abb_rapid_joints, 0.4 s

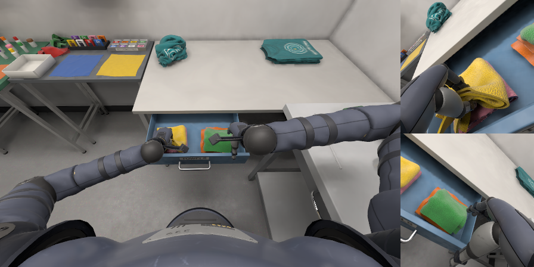R joints 82 45 -104 139 34 -87 100, 405 -123 887, 0 0 -100, 100 0 0, 94, tips 15 -8 124, 21 101 126, 4 101 126, -13 101 122, -28 100 105. L joints 30 43 -67 119 -1 -74 74, 476 141 777, 18 0 -98, -98 0 -18, 6, tips 15 -33 126, 19 -55 126, 3 -53 126, -13 -48 122, -27 -49 109. Torso joints 676. Base. Head 0 56. Camera 121 0 1375, 56 0 -83, 0 -100 0
T_ROB_R: MoveAbsJ [81.6,44.9,-104.3,138.8,33.8,-86.7,100.0], vmax, fine, tool0;
T_ROB_R: g_MoveTo 93.8;
T_ROB_R: Set_thumb [15.1,-7.8,124.4];
T_ROB_R: Set_index [21.3,100.8,125.8];
T_ROB_R: Set_middle [4.1,101.1,125.6];
T_ROB_R: Set_ring [-12.5,101.3,121.9];
T_ROB_R: Set_little [-28.1,99.8,104.8];
T_ROB_L: MoveAbsJ [30.4,42.8,-66.9,119.4,-0.7,-74.4,73.6], vmax, fine, tool0;
T_ROB_L: g_MoveTo 6.3;
T_ROB_L: Set_thumb [14.6,-32.6,125.5];
T_ROB_L: Set_index [19.3,-54.7,126.1];
T_ROB_L: Set_middle [3.4,-53.2,126.1];
T_ROB_L: Set_ring [-12.9,-47.8,122.0];
T_ROB_L: Set_little [-27.3,-49.0,109.4];
Set_torso [675.6];
Set_base [0.0,0.0,0.0];
Set_head [-0.1,55.9];

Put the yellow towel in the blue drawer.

T_ROB_R: g_MoveTo 93.9;
T_ROB_R: Set_thumb [15.2,-8.1,124.5];
T_ROB_R: Set_index [21.2,100.6,125.4];
T_ROB_R: Set_middle [4.2,100.5,125.1];
T_ROB_R: Set_little [-28.2,100.7,104.4];
T_ROB_L: MoveAbsJ [31.1,42.7,-66.5,119.7,1.3,-75.2,72.8], vmax, fine, tool0;
T_ROB_L: g_MoveTo 2.9;
T_ROB_L: Set_thumb [15.3,-37.4,124.6];
T_ROB_L: Set_index [21.0,-56.7,125.1];
T_ROB_L: Set_middle [3.5,-56.6,125.2];
T_ROB_L: Set_ring [-11.9,-55.3,121.0];
T_ROB_L: Set_little [-27.4,-58.4,109.4];
Set_base [-0.2,0.0,0.0];
